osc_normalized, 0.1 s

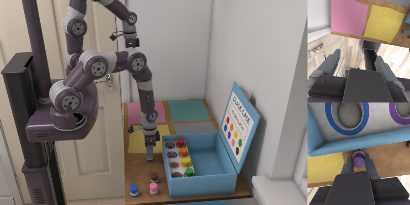R 379 -46 40, 0 0 -100, 1 -100 0, 32. L 313 307 376, 0 0 -100, 0 -100 0, 94. Base. Camera 301 -1269 1009, 7 87 -49, 100 -9 -1

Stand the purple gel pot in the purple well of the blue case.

[0.000, 0.000, 0.050, 0.000, 0.000, 0.000, 0.50, 0.000, 0.000, 0.000, 0.000, 0.000, 0.000, -1.00, 0.000, 0.000, 0.000]
